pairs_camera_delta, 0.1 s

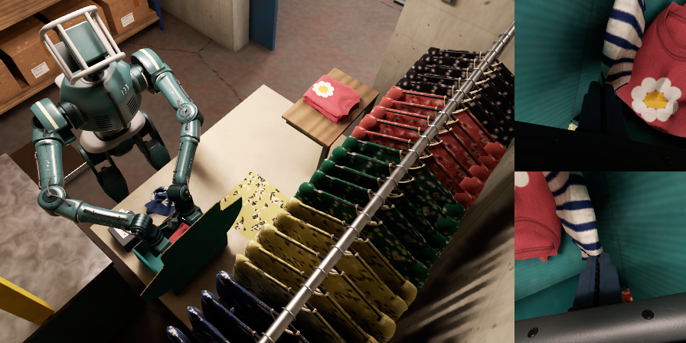R -298 316 1377, 40 67 62, 67 25 -70, 2. L -221 242 1430, 26 80 54, -68 -25 69, 3. Base. Camera 1501, 3 -54 -84

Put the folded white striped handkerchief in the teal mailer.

R: position x=-11 y=+2 z=+20 rotation rx=+0.0 ry=+0.1 rz=+0.0 grip=+3 | L: position x=-11 y=+1 z=+20 grip=+2 | base forward=+0 left=+0 turn_left=+0.0
